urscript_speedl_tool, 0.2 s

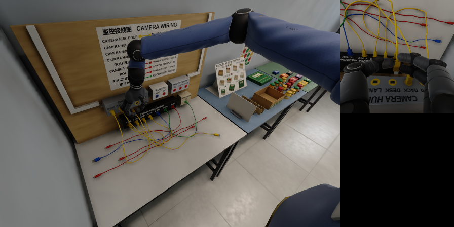R -170 599 643, -14 99 1, -77 -10 -63, 6, tips 0 -17 158, 15 9 159, -15 15 160. Base. Camera 822, 4 68 74, 100 -6 0

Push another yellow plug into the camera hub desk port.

speedl(in_tool([-0.104, -0.018, 0.047, 0.02, 0.01, 0.09]), a=5)
rq_move(255)
set_thumb([0.000, 0.000, 0.000])
set_index([0.000, 0.000, 0.000])
set_middle([0.000, 0.000, 0.000])
set_base([0.000, 0.000, 0.00])
